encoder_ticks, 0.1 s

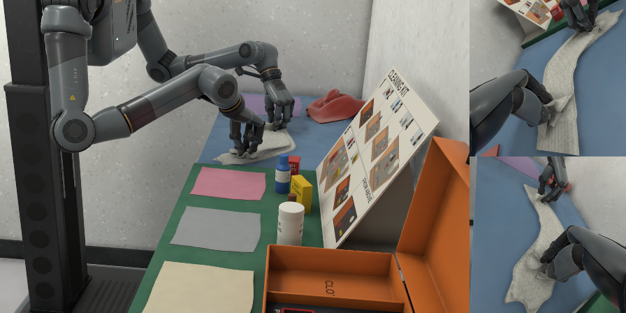R joints 0 23 -27 123 28 -74 -10, 463 -92 821, 0 1 -100, 68 73 1, 0, tips 16 38 123, 24 52 125, 6 54 124, -13 42 59. L joints 11 24 -18 109 43 -75 -24, 538 138 820, 1 -1 -100, -60 80 -1, 1, tips 16 -35 123, 24 -53 125, 6 -53 124, -13 -42 59. Torso joints 653. Base. Camera 563 -1479 1336, -8 93 -36, 99 10 3
2047,2306,1744,3450,2371,1203,1932,0,16,38,123,24,52,125,6,54,124,-13,42,59,2175,2321,1841,3283,2540,1196,1776,1,16,-35,123,24,-53,125,6,-53,124,-13,-42,59,653,0,0,2048

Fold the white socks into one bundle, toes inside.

2043,2309,1747,3454,2374,1203,1930,66,16,2,123,28,88,125,6,87,125,-13,39,66,2174,2323,1844,3280,2545,1197,1772,52,16,-9,124,27,-83,125,6,-79,125,-13,-41,65,653,0,0,2048
